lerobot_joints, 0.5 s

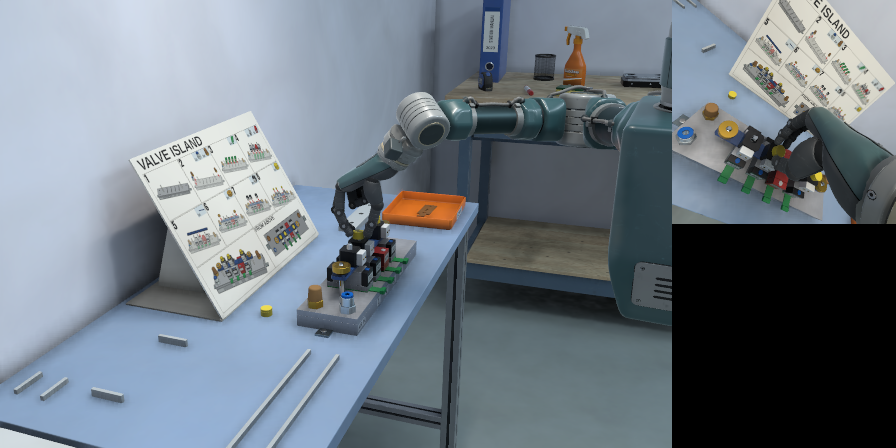R joints 73 64 -73 115 57 -68 49, 548 -208 121, 1 1 -100, 100 9 1, 16, tips 15 29 125, 24 59 125, 7 61 125, -10 43 56, -22 42 51. Torso joints 633. Base. Camera 51 859 556, 42 -84 -34, -89 -45 -1
{"j1.pos": 73.4, "j2.pos": 64.1, "j3.pos": -73.2, "j4.pos": 115.3, "j5.pos": 56.9, "j6.pos": -68.1, "j7.pos": 48.8, "grip.pos": 17, "thumb_x.pos": 15.5, "thumb_y.pos": 28.7, "thumb_z.pos": 124.6, "index_x.pos": 24.0, "index_y.pos": 58.8, "index_z.pos": 125.2, "middle_x.pos": 6.9, "middle_y.pos": 61.3, "middle_z.pos": 125.3, "ring_x.pos": -9.9, "ring_y.pos": 42.7, "ring_z.pos": 56.2, "little_x.pos": -22.0, "little_y.pos": 41.7, "little_z.pos": 51.2, "t1.pos": 633.2, "forward.pos": 0.0, "left.pos": 0.0, "turn_left.pos": 0.0}

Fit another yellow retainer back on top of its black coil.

{"j1.pos": 75.1, "j2.pos": 62.8, "j3.pos": -72.0, "j4.pos": 113.5, "j5.pos": 59.0, "j6.pos": -69.9, "j7.pos": 47.2, "grip.pos": 30, "thumb_x.pos": 15.4, "thumb_y.pos": 24.7, "thumb_z.pos": 124.6, "index_x.pos": 24.1, "index_y.pos": 68.8, "index_z.pos": 125.3, "middle_x.pos": 6.7, "middle_y.pos": 69.1, "middle_z.pos": 125.3, "ring_x.pos": -9.8, "ring_y.pos": 40.7, "ring_z.pos": 64.7, "little_x.pos": -22.2, "little_y.pos": 40.1, "little_z.pos": 55.3, "t1.pos": 633.2, "forward.pos": -0.1, "left.pos": 0.0, "turn_left.pos": 0.0}
